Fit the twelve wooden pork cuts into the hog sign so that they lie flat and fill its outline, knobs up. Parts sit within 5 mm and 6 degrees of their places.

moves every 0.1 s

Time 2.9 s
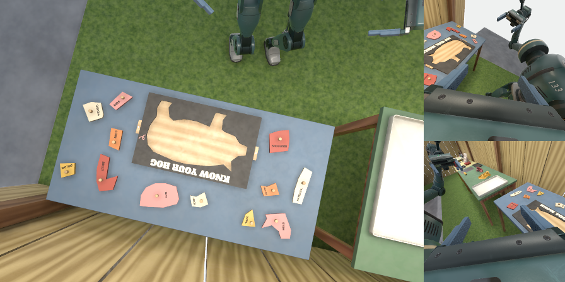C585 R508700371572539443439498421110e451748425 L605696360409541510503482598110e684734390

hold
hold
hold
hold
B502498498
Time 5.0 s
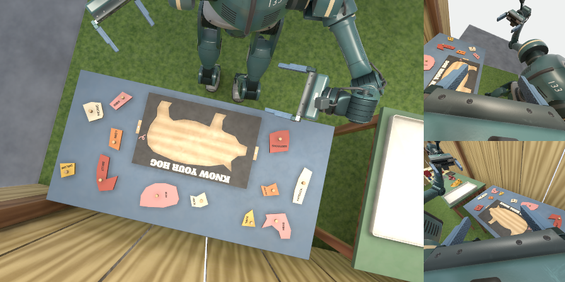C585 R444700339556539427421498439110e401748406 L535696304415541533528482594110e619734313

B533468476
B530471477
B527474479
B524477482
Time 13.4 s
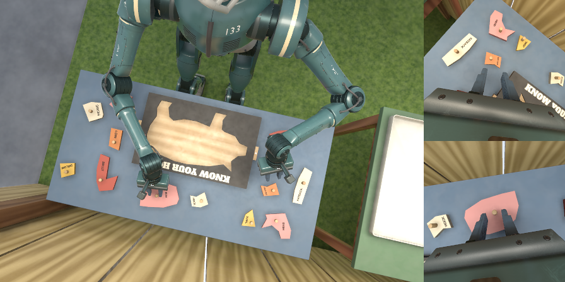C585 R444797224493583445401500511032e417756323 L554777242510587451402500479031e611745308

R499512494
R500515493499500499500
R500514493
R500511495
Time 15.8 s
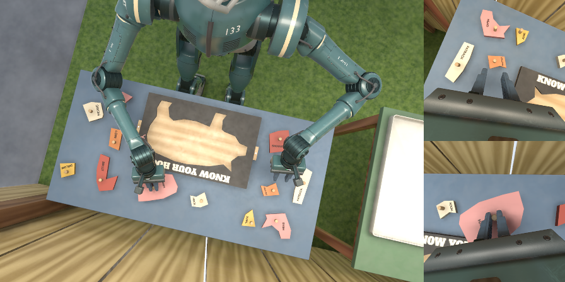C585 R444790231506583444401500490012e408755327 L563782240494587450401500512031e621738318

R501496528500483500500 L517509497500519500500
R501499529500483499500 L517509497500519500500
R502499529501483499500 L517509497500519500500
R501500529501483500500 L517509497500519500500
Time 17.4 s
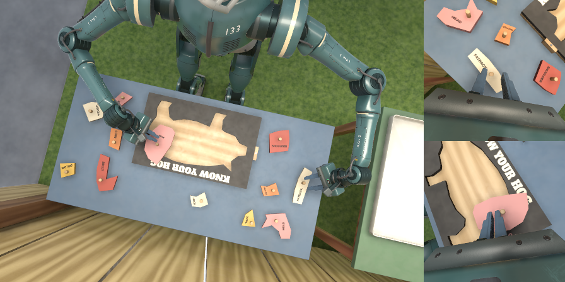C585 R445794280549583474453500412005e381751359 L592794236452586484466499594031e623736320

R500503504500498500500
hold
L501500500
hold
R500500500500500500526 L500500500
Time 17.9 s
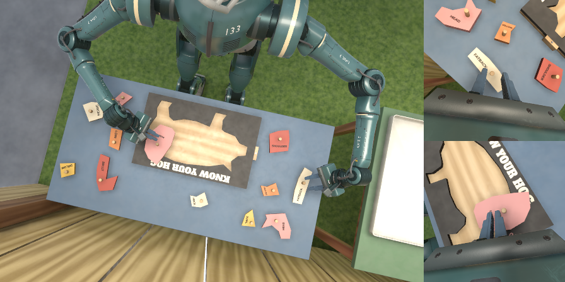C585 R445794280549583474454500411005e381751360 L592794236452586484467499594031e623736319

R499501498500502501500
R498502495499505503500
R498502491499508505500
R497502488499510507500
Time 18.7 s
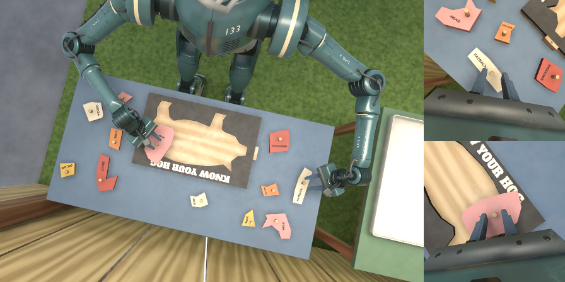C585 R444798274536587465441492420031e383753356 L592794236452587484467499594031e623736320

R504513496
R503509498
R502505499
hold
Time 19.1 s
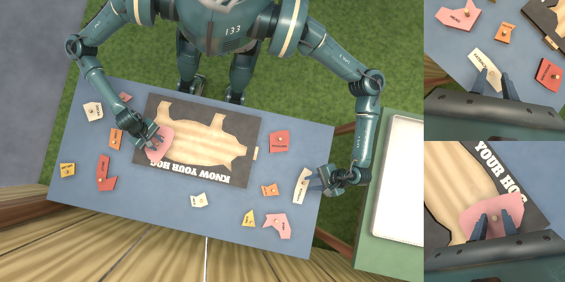C585 R446802273535587465441492420031e385755355 L592794236452586484467499594031e623736320

hold
hold
hold
R500500500500500500475
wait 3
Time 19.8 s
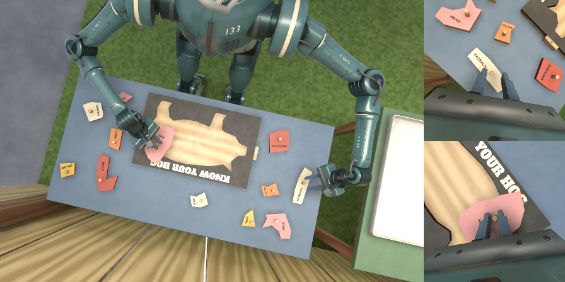C585 R446802273535587465441492420013e385755355 L592794236452586484467499594031e623736320

hold
hold
R500498501 L500500500500501500500
R500491502500499499500 L501499500500503500500
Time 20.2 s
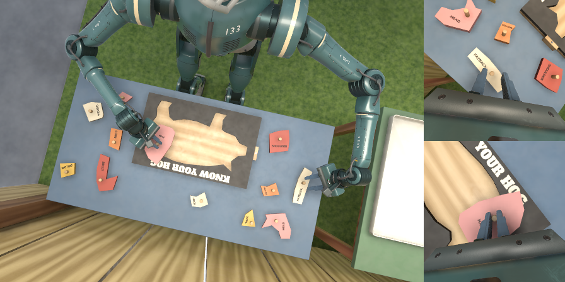C585 R446802273535587465441492420012e385755355 L592794236452586484468499595031e623736319

R500485504501497499500 L501498500500506500500
R501484509502493499500 L502499499500509500500
R501487513503490499500 L502502499500511500500
R501493514503489498500 L502505500500511501500
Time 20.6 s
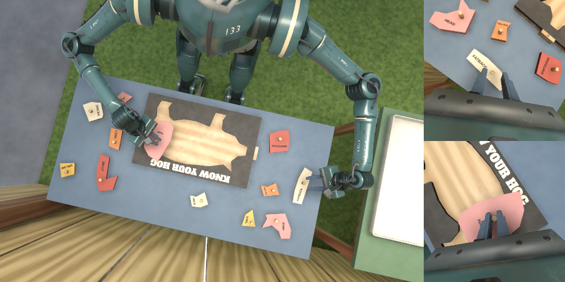C585 R446796277539587471448495415012e383752355 L593794236451586490480499598031e620738316

R502501514503490498500 L502507500500510501500
R501507512502492499500 L503508499500508500500
R501510508501495499500 L502509500500506500500
R500509504501497499500 L501508500500504500500
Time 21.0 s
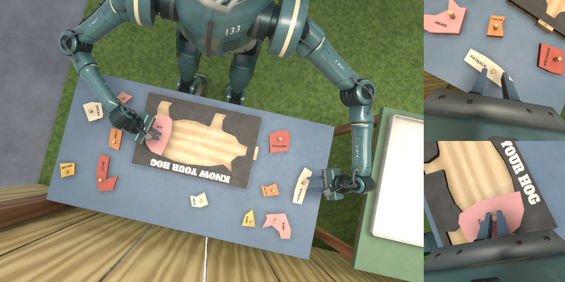C585 R447798282544587479459499409012e382751357 L594797236449586496492499600031e617740312

R500506501 L500506500
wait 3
R500500500
hold
hold
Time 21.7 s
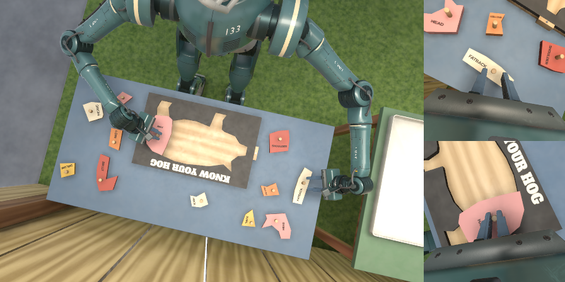C585 R447799282545587480460499408012e383752357 L594799236449586497494499600031e616741311

R500503500 L497506500
R500506499 L494512500
R501506499 L493516500
R501504500 L494515499
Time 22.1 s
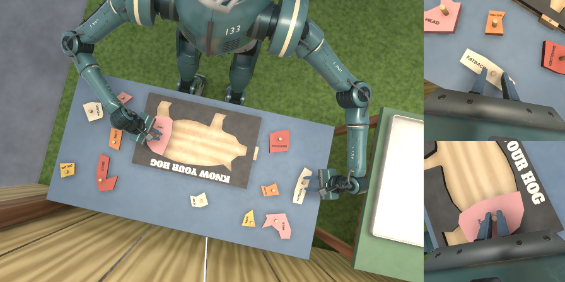C585 R447801282545587480460499408012e383753357 L592803236449586497494499600031e615742311

R500504501 L495511499
L496507500
R500502500
L500501500
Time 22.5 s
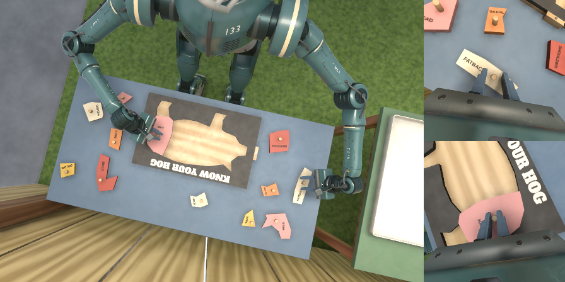C585 R447802282545587480460499408012e383753357 L590806235449586497494499600031e614744311

hold
hold
hold
R499502500 L500500500500500500475
R498504500
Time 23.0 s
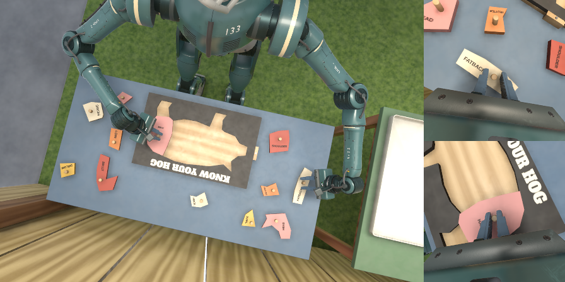C585 R447803282545587480460499408012e383753357 L590806235449586497494499600022e614744311

hold
R500501500500500500514
hold
hold
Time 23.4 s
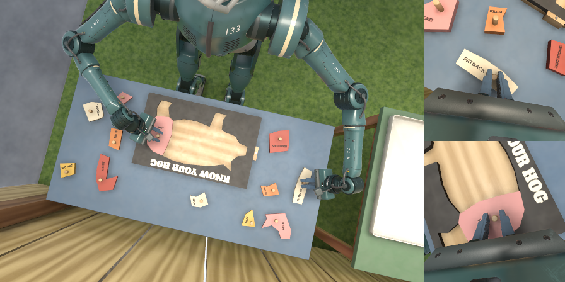C585 R447804282545587480460499408023e383753358 L590806235449586497494499600012e614744311

hold
R500499500500500500506 L500498500
R499493500 L499490500
R497485499500501500500 L497480501500498500500
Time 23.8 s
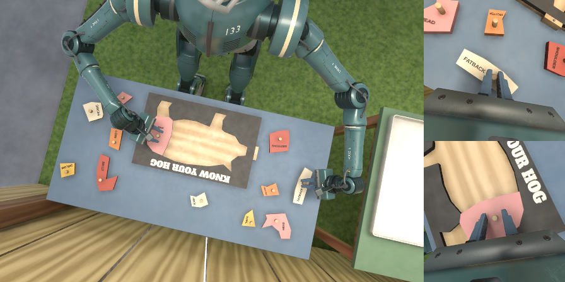C585 R446802282545587480460499408032e383753357 L590804235449586497493499600012e614743311

R492478497500503500500 L489472502499495500500
R486475495500506500500 L479468504499492500500
R477477491499509499500 L466474506500488500500
R468483488500512499500 L456483508500484500500
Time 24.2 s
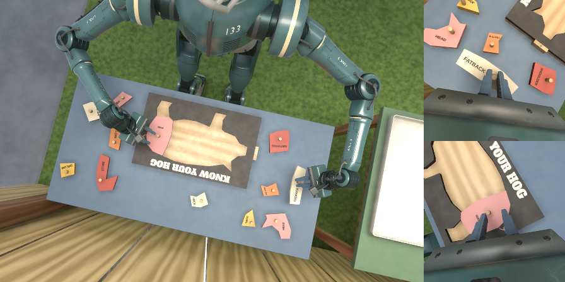C585 R438792279543587474450499413032e380748359 L579792238451586489478500598012e620738316

R464490487500514499500 L451493510501481500500
R463496486499514499500 L450498510500481501500
R462499486499514499500 L449500510500481501500
R462500486499514499500 L450500510500481501500
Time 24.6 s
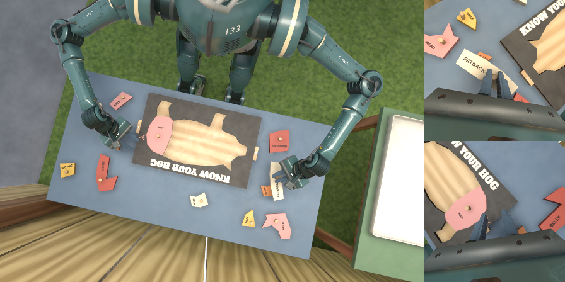C585 R422790273538586465433500426032e377745363 L557791242456586475451500587012e622738319

R463501487499514500500 L450500510500481501500
R463500487499514500500 L451500510501480500500
R463500487500514500500 L451501510501480500500
R462500487499514500500 L451501510500480500500
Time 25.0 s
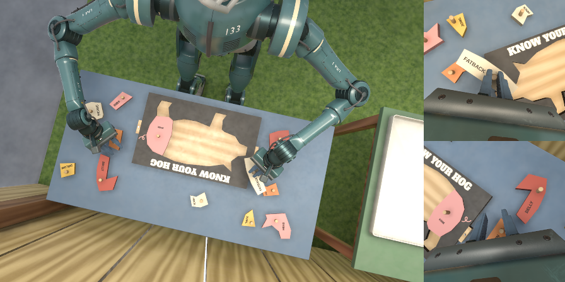C585 R406790267530585457419500442032e376744364 L535791247465586464429500570012e615745314

R463500486499514500500 L451500509500480500500
R462500487499515499500 L451500509500480500500
R463500486499515499500 L451501510500481500500
R462500487499514500500 L451500510500481500500
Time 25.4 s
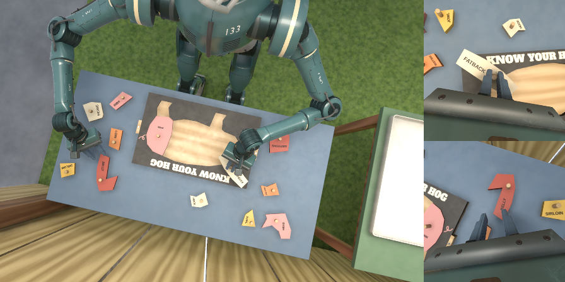C585 R389790261521584451408500461032e376743363 L513791251476586455412500547012e598757304

R463500487499514500500 L452500510500480500500
R463500487499514500500 L451501511500480500500e442513483
R463500486499514501500 L450501511500481501500e443498479
R462500487499514501500 L450500511500481501500e444487478
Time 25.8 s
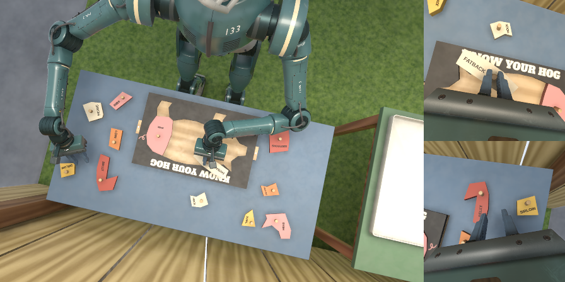C585 R373790255510584446402500481032e377743359 L492791255490586450402500519012e573762296

R463501487499514500500 L451500511500481500500e442481480
R464503487498514500500 L452502511500482500500e441479485
R467507489499513500500 L456506510500483500500e445481492
R471511491499511501500 L463510509500485501500e452484499
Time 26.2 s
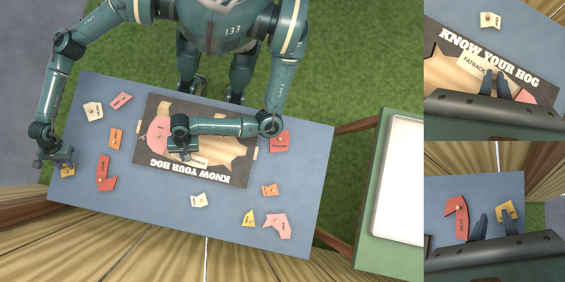C585 R358792249500583444400501501032e380743353 L472793260505586449400500492012e547753289

R480513493499508501500 L474514507500490501500e466488501
R489513496500505501500 L484516504501494501500e479492501
R495510498 L493513502501497501500e490495500
R499506499 L497508501e496496499
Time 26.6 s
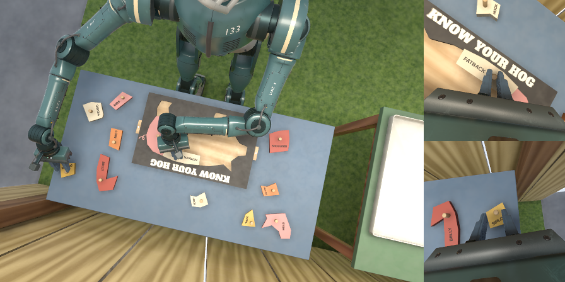C585 R353797247496583444400500507032e383745348 L466799261508586450401499483012e536749290

L499504500500500500500
L500501500
hold
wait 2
R499506497 L501502501
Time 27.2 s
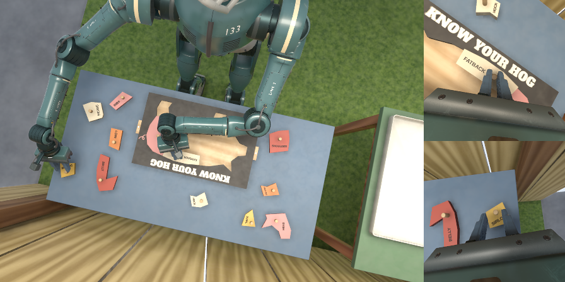C585 R353797247495583444400499507032e383745348 L465799261508586450401500483012e536749290

R498512494 L501504502e501497498
R499515493 L500505502e500494497
R499514494499500500500 L500505500e499495498
R499511495 L500505500e499498500
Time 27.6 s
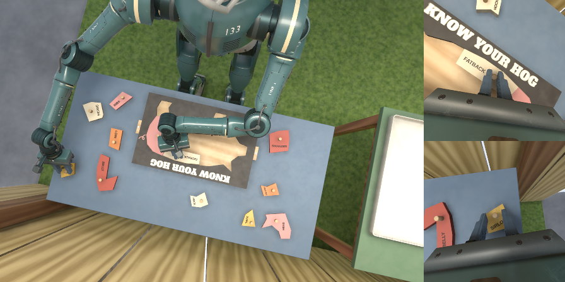C585 R353803245496582443400500507032e386746344 L466801262508586450401500483012e536747289

R499508497 L500505500
hold
hold
L500500500
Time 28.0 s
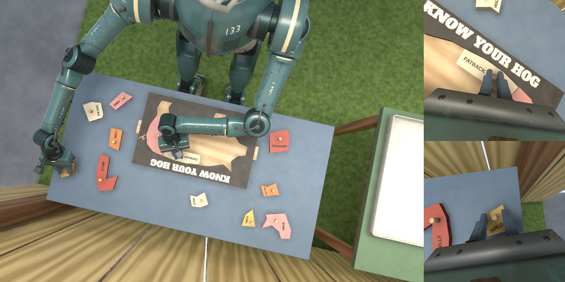C585 R352805244496582443400500507032e388746342 L466803262508586450401500483012e536747289

R500500500
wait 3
R500500500500500500474 L498502499500501500500
L496504499
L497503499
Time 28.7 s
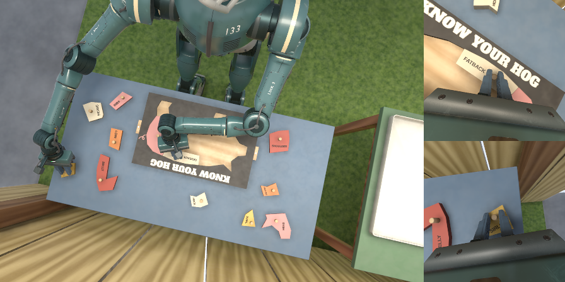C585 R352805244495582443400500507020e388746342 L465804261508586450401500484012e535748290

L499501500500500500514
hold
hold
hold
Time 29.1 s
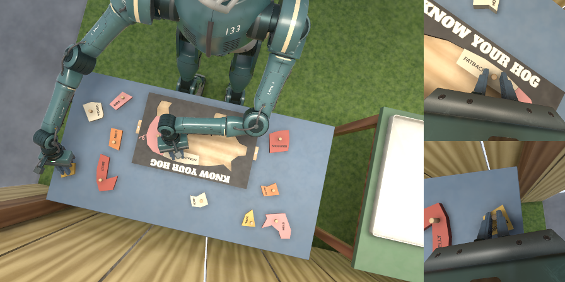C585 R352805244495582443400500507011e388746342 L465804261508586450401500484026e535748290

R500498500 L500499500500500500506
R501490500 L501492499
R503480501 L502483497
R511472503500502500500 L508476493
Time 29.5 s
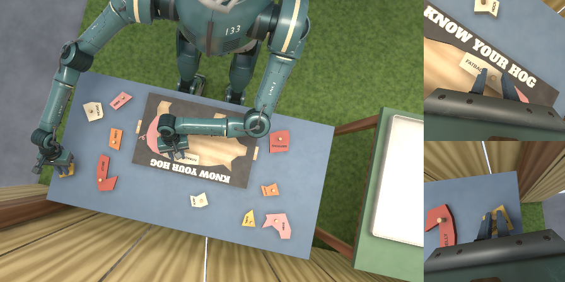C585 R353799244495582443400499508012e386745344 L465799260508586450401500484032e536746289

R521468505500503500500 L515473488
R535475509500504500500 L524478479499500500500
R546485511500506499500 L531486473
R552493512500507499500 L534492470499499500500
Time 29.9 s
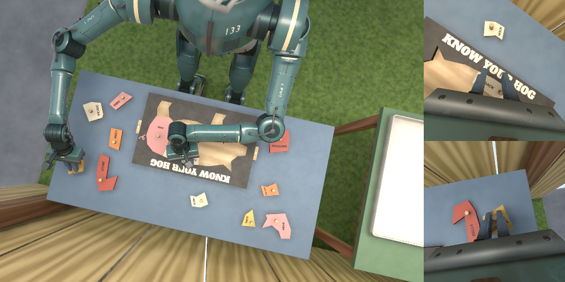C585 R370790249490582443401499516012e380744354 L477791251508586449401499484032e546741284

R553498512501507499500 L535497469
R554500513500507499500 L536500469
R554500513500507499500 L536500469499500499500
R554500513500507500500 L535500469
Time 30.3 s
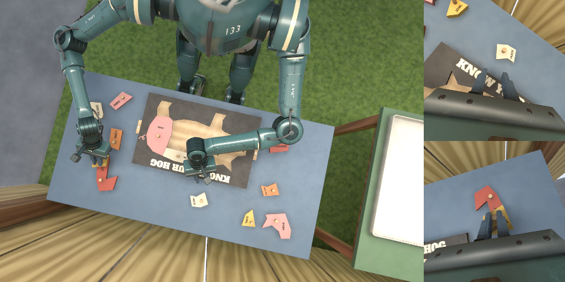C585 R393790255485582445403500526012e380746357 L492790237509585448401500484032e559739282

R553500512500507500500 L535500469499499500500
R553500512500507499500 L536500469499499500500
R553501513501507499500 L536500469
R553501513501507500500 L536500470499499500500
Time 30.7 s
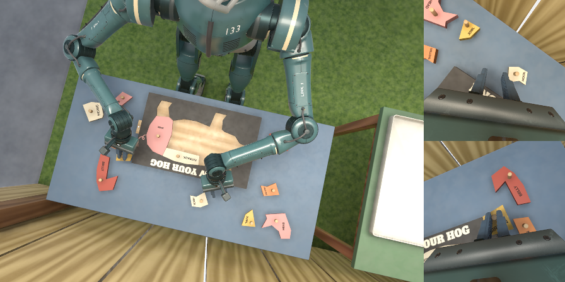C585 R416790261480582447407500536012e385752353 L508790224509584447402500482032e570737283

R553500513500507500500 L535500470
R553500513500507500500 L535500469499500500500
R553500513500507500500e522506472 L535500469499500500500
R553500513500506500500e520494466 L535501470499499500500
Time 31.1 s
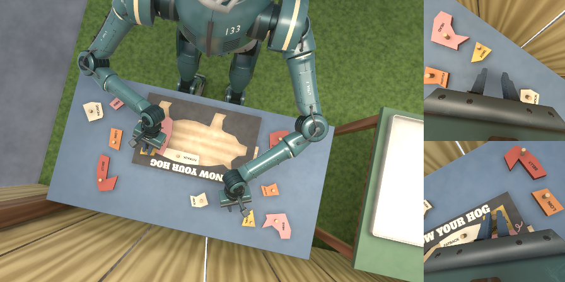C585 R440790267474582449411500546012e395758343 L523791210510584446402500482032e578736284

R551502512500506500500e522490465 L535502470499499500500
R546507511500506499500e525492469 L532505473
R539512510500506499500e524494474 L527510478499500499500
R527517507e517495482 L518514485
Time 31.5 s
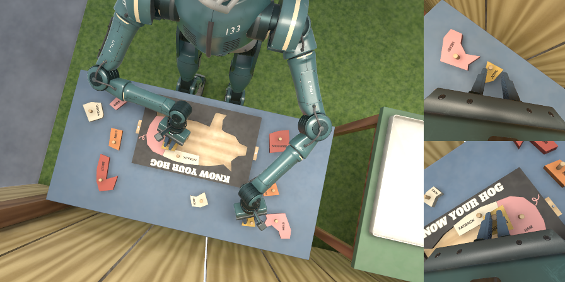C585 R459794272470582451415501553012e405755329 L536794199511583446402500481032e580736285

R515518504501502500500e510496489 L510515491499500500500
R506514502e504496494 L504511496
R502508501e500496497 L502507499
R500504500e499498499 L500503500
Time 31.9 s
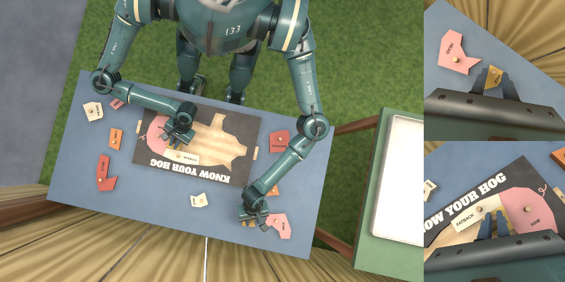C585 R461799272470583453416500554012e408753326 L538798198510583445402500481032e579738285

hold
R500500500
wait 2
R501501501 L501506497
R503503501e500495497 L501512494
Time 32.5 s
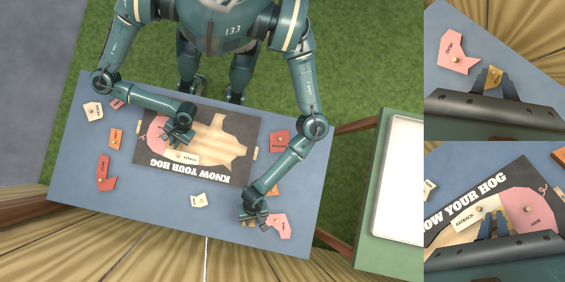C585 R461799272470583453416500554012e408753326 L538799197510583445402500481032e579738285

R502505501e500493496 L501515493
R500506500e499494497 L501515494
R500506501e499495497 L501512496
R500505500e499495497 L500507497
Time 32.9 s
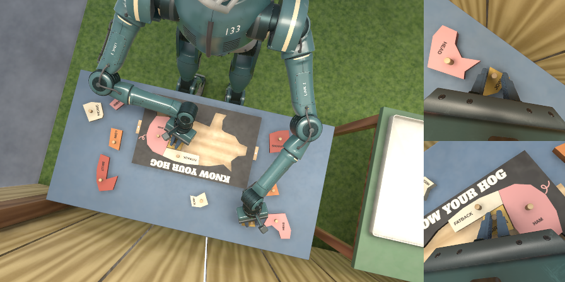C585 R462802273470583453416500554012e408750324 L539805195510583445402500481032e574741285

L501503498
hold
hold
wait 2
R499502499500499500500 L500500500499499500474
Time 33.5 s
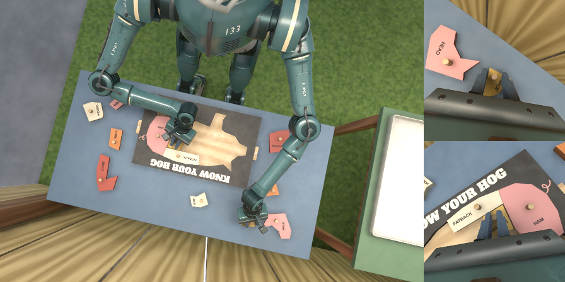C585 R462802273470583453416500554012e408750324 L539806194510583445402500481032e574741285

R497504499e497495499
R497504499e497491497 L500500500500500500500
R499501499500500500514e499492496 L500500500
Re500497498
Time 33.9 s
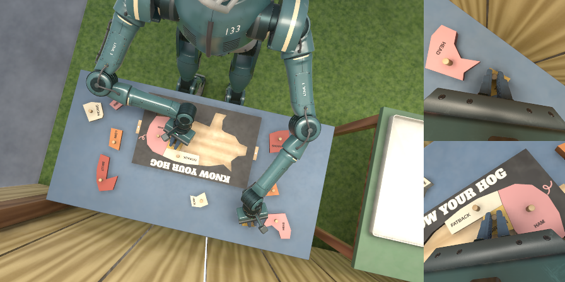C585 R461804272470583452416500554015e407747323 L539806194511582445402500480011e574741285

hold
hold
R500499500500500500506 L500498500
R499492501500499500500 L500491501500501500500
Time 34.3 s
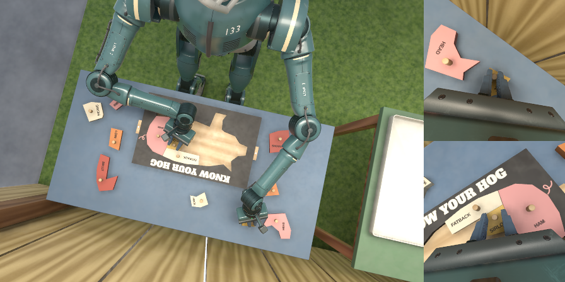C585 R461804272470583452416500554030e407747323 L539806194511583445402500480011e574741285

R497483500500498500500 L499481503500502500500
R491477500500494500500 L497472509500505500500
R486475501500490499500 L494469517500510500500
R480480501501487499500 L492475524500514500500
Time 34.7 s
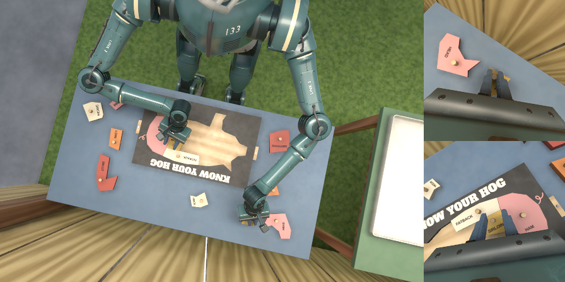C585 R457794273475583450411501546032e400742325 L537795198506582444401500489011e582737286

R477487501501484500500 L490483529501517500500e530490509
R476492501501483500500 L490492531501518500500e528491510
R476495502501484500500 L490497532500518500500
R477498502501484500500e473484528 L490499532500519500500
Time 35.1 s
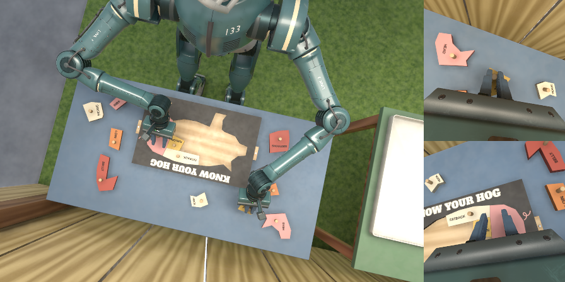C585 R448790273486583447403500526032e387735335 L534790210494583444401500511011e595733290

R477500502501483500500e476485529 L490500532501519500500
R476500502501483500500e479485529 L490501532501518500500
R476500502501484500500 L489501532500518500500
R476500502501484500500 L489500532500518500500
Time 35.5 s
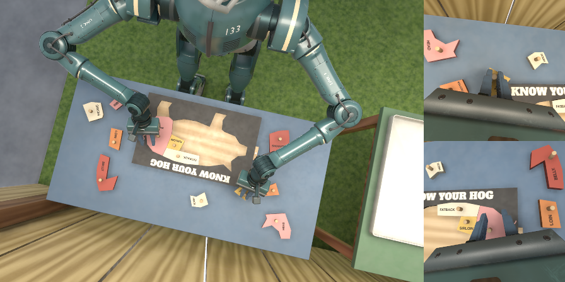C585 R437790274501584446400500498032e378728348 L529790226477583449409500542011e603732295

R476501502501483500500 L490500532500518500500
R476500502501483500500 L490500532500518500500
R477500502501484500500 L490501532501518500500
R476500502501484500500 L490501532501518500500
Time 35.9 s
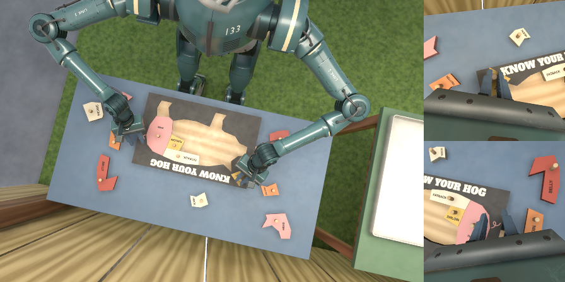C585 R427790275514585449404500473032e373724359 L524790240464583457424500565011e609731300

R476500502501483501500 L490500532500519500500
R476500502500483501500 L490500532500519500500
R476500503500483501500 L491501532501518499500
R477501503501483501500 L490501533501518500500
